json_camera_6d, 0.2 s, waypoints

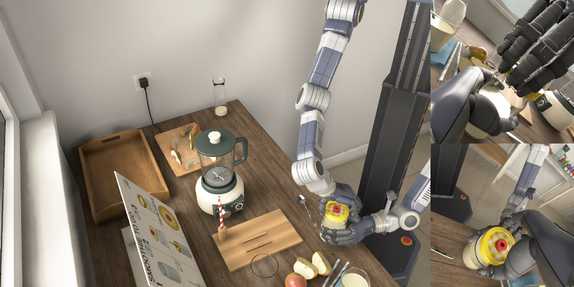R 370 202 1180, 8 77 64, 98 -18 10, 70, tips 15 4 124, 21 90 125, 4 89 125, -12 88 121, -27 89 109. L 360 250 1232, -85 -13 52, 50 -53 68, 56, tips 19 -11 124, 20 -83 124, 4 -82 125, -12 -85 122, -28 -91 109. Base. Camera 1067, -7 -77 -64
{"right": {"position": [0.370, 0.202, 1.180], "rotation": [-0.197, -0.615, 0.764, 0.977, -0.184, 0.104], "gripper": 0.070, "thumb": [0.015, 0.004, 0.124], "index": [0.021, 0.090, 0.125], "middle": [0.004, 0.089, 0.125], "ring": [-0.012, 0.088, 0.121], "little": [-0.027, 0.089, 0.109]}, "left": {"position": [0.360, 0.250, 1.232], "rotation": [-0.183, -0.837, -0.515, 0.502, -0.530, 0.683], "gripper": 0.056, "thumb": [0.019, -0.011, 0.124], "index": [0.020, -0.083, 0.124], "middle": [0.004, -0.082, 0.125], "ring": [-0.012, -0.085, 0.122], "little": [-0.028, -0.091, 0.109]}, "base": [0.000, 0.000, 0.000]}

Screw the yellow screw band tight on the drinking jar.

{"right": {"position": [0.370, 0.202, 1.180], "rotation": [-0.197, -0.615, 0.764, 0.977, -0.184, 0.104], "gripper": 0.055, "thumb": [0.015, 0.012, 0.124], "index": [0.021, 0.086, 0.125], "middle": [0.004, 0.085, 0.125], "ring": [-0.012, 0.084, 0.121], "little": [-0.028, 0.087, 0.109]}, "left": {"position": [0.360, 0.250, 1.232], "rotation": [-0.184, -0.837, -0.515, 0.502, -0.531, 0.683], "gripper": 0.042, "thumb": [0.019, -0.056, 0.111], "index": [0.020, -0.060, 0.122], "middle": [0.004, -0.068, 0.122], "ring": [-0.012, -0.080, 0.121], "little": [-0.027, -0.088, 0.109]}, "base": [0.000, 0.000, 0.000]}
